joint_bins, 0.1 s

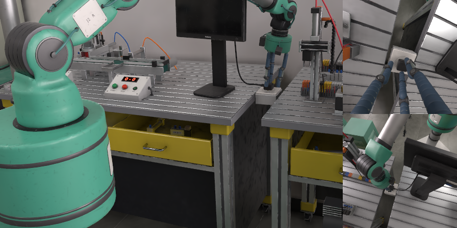R joints -23 62 14 41 9 66 -86, 918 412 39, -11 10 -99, -96 -26 8, 40. Torso joints 155. Camera 8 -1193 627, 26 90 -36, 95 -31 -8

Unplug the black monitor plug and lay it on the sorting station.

128 128 127 127 128 129 128 1 128
